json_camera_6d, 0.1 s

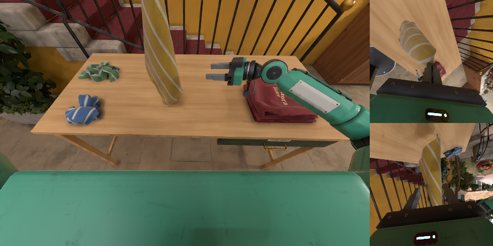R 108 -209 498, -89 -17 41, -38 78 -49, 61. L -106 -433 301, 34 20 92, 63 -77 -6, 2. Base. Head 0 57. Camera 1382, 0 -54 -84
{"right": {"position": [0.108, -0.209, 0.498], "rotation": [0.237, 0.597, 0.767, -0.380, 0.783, -0.492], "gripper": 0.061}, "left": {"position": [-0.106, -0.433, 0.301], "rotation": [-0.695, -0.605, 0.388, 0.634, -0.770, -0.065], "gripper": 0.002}, "base": [0.000, 0.000, 0.000], "head": [0.002, 1.001]}

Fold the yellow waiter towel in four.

{"right": {"position": [0.115, -0.212, 0.499], "rotation": [0.294, 0.610, 0.736, -0.388, 0.780, -0.491], "gripper": 0.055}, "left": {"position": [-0.109, -0.457, 0.326], "rotation": [-0.701, -0.622, 0.348, 0.638, -0.766, -0.085], "gripper": 0.002}, "base": [0.000, 0.000, 0.000], "head": [0.002, 0.999]}
